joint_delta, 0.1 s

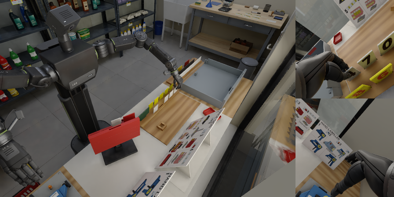R joints -20 127 19 76 125 -57 0, 551 -461 403, 0 0 -100, 100 0 0, 81, tips 13 -10 103, 18 89 104, 3 90 105, -11 90 102, -24 88 86. L joints 97 73 -122 75 101 -34 -2, 537 519 74, -7 0 -100, -100 0 7, 1, tips 13 -32 105, 20 -45 106, 6 -45 106, -9 -34 55, -18 -33 50. Torso joints 761. Base. Camera 970 -412 937, -43 56 -70, 78 62 2

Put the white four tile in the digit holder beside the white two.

L500500500500500500500499t501490497i499503498m499505498r500500497l501500498
